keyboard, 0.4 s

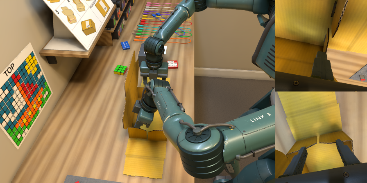R 31 691 746, 0 100 0, 99 0 -17, 65. L -43 693 542, -37 93 7, -17 1 -98, 0. Base. Camera 1553, -4 69 72, 100 6 0

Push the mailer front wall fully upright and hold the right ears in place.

R> a1 f5 L> a1 r30 s14 l3 z40
